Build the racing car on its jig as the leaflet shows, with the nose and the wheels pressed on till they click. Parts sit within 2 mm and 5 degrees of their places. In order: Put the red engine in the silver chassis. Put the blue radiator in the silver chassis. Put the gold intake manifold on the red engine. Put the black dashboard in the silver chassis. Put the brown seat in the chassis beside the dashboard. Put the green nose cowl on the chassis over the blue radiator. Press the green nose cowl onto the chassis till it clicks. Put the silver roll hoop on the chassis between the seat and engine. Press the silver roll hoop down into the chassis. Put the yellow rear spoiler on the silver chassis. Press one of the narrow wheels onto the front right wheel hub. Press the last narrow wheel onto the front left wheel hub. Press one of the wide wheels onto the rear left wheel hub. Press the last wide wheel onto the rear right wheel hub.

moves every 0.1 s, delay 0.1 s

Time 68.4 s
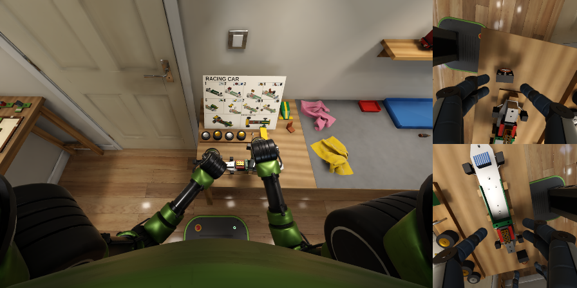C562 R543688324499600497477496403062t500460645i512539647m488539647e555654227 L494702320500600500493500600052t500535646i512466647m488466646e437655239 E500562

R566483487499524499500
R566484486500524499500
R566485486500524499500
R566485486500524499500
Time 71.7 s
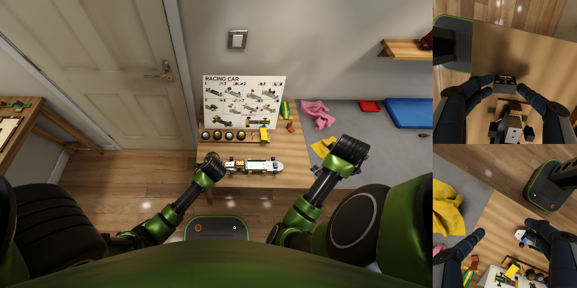C562 R609673311497600498417496444067t500457646i512541647m488541647e550656240 L494712320500600500493500600038t500528646i512473647m488473646e437655239 E500562

Lt500499500i500501500m500501500
Lt500494498i500504499m500504499
Lt500489496i500508497m500508498
L499497499t500486495i500511497m500510497
L501487499
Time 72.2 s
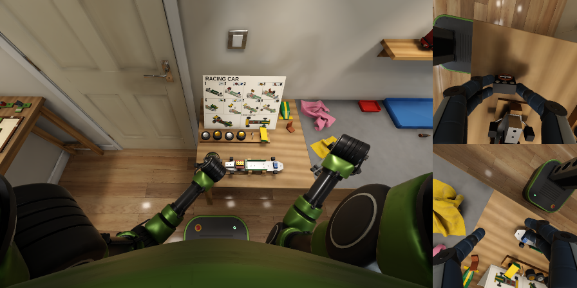C562 R609673311497600498417496444067t500457646i512541647m488541647e550656240 L494712320500600500493500600033t500525645i512475647m488474647e437655239 E500562

L503474499500501500500i500511497m500511497
L510458500
L520448502500502500500
L537451504
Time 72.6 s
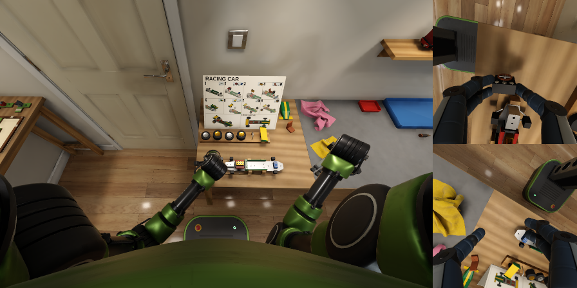C562 R609673311497600498417496444067t500457646i512541647m488541647e550656240 L496704321500600500493500600032t500524645i512475647m488474647e438656240 E500562

L554462505500502500500
L566476506500502501500
L571486507499503500500
L573494507499503500500
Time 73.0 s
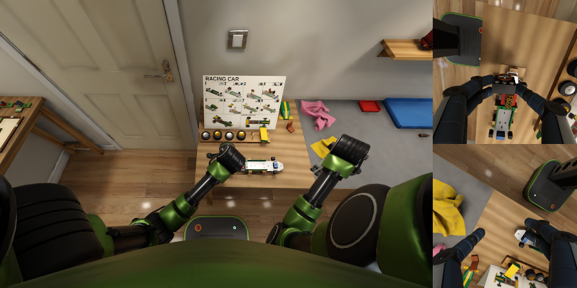C562 R609673311497600498417496444067t500457646i512541647m488541647e550656240 L513690322500600501496499600032t500524645i512475647m488474647e449655250 E500562

L573498507
L573502507500502499500
L570506507501502499500
L560515506501502499500
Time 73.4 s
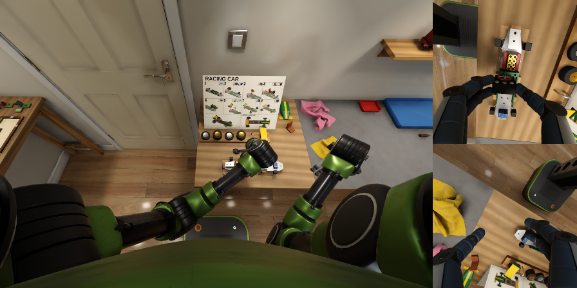C562 R608673311497600498417496444067t500457646i512541647m488541647e550656240 L539689325499600500499500600032t500524645i512475647m488474647e468650261 E500562

L547524504500502499500
L529529502
L515527501500501499500
L504518500
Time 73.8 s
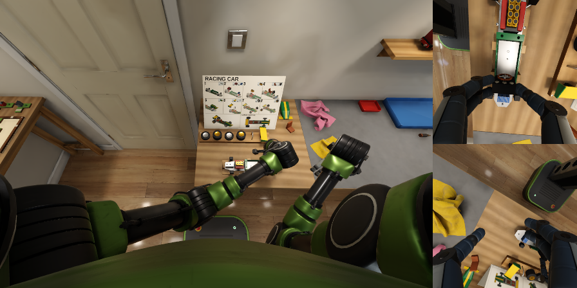C562 R608673311497600498417496444067t500457646i512541647m488541647e550656240 L558696326499600500501500600032t500524645i512475647m488474647e482643267 E500562

L501508500
L499502499
hold
hold
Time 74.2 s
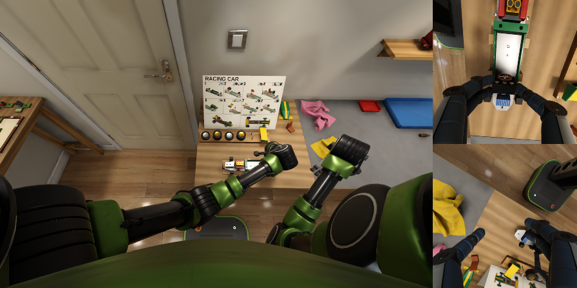C562 R608673311497600498417496444067t500457646i512541647m488541647e550656240 L559701327500600500502500600032t500524645i512475647m488474647e484642267 E500562

hold
hold
L498499500
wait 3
L499501500
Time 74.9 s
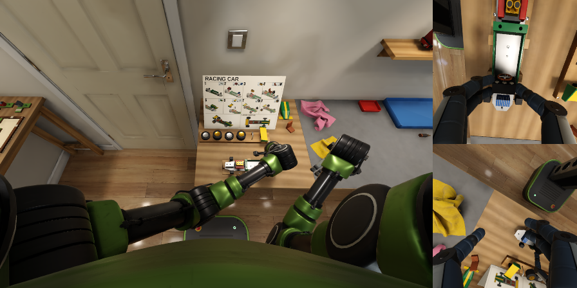C562 R608673311497600498417496444067t500457646i512541647m488541647e550656240 L559701327500600500502500600032t500524645i512475647m488474647e483643267 E500562

L499502500499500499500
L499503501498501499500
L499503501
L499502500
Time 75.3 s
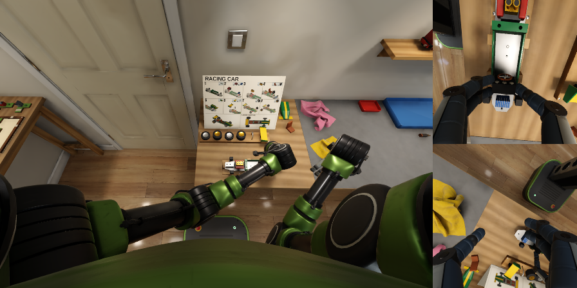C562 R608673311497600498417496444067t500457646i512541647m488541647e550656240 L559702327500600498502502600032t500524645i512475647m488474647e483642268 E500562

L499501499
hold
L499500499
hold
hold
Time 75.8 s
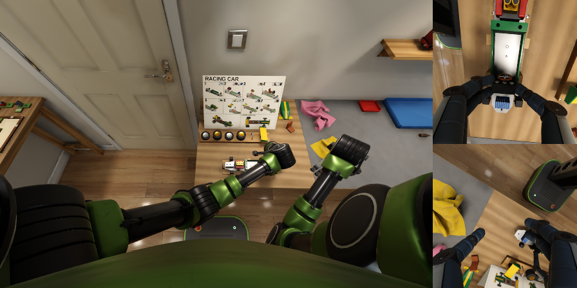C562 R608673311497600498417496444067t500457646i512541647m488541647e550656240 L559703327501600498503502600032t500524645i512475647m488474647e483642268 E500562

hold
Lt500489497i500512497m500512497
L500500499
hold
L500501499
L499502499
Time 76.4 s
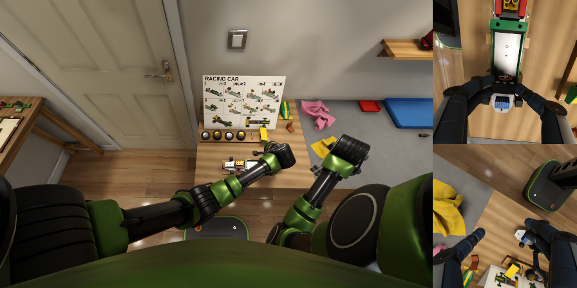C562 R608673311497600498417496444067t500457646i512541647m488541647e550656240 L559703327501600498503502600032t500524645i512475647m488475647e483642268 E500562

L499503499
L499504499
L499504499
L498505499
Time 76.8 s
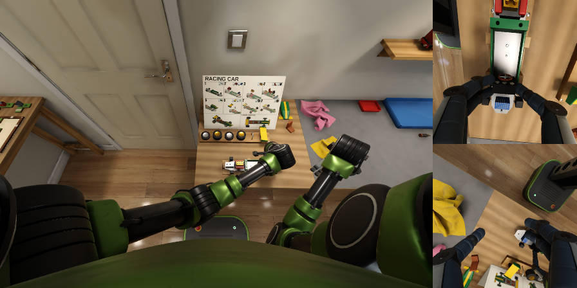C562 R608673311497600498417496444067t500457646i512541647m488541647e550656240 L559704328501600498503502600032t500524645i512475647m488475647e484642268 E500562

L498505499
hold
hold
hold
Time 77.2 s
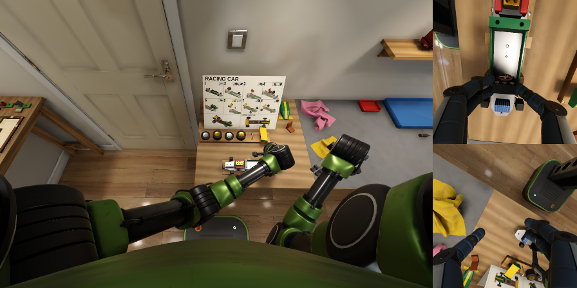C562 R608673311497600498417496444067t500457646i512541647m488541647e550656240 L559705327501600498503502600032t500524645i512475647m488475647e483642268 E500562

L499500499t500494499i500506499m500506499
L499499499t500499500i500500501m500500501
Lt500502500i500499500m500498500
L499497499t500503500i500497500m500497500
L499488499500499500500t500504499i500496499m500496499
L498478501500498499500t500507500i500494500m500494500
L493468507500496499500i500495500m500496500
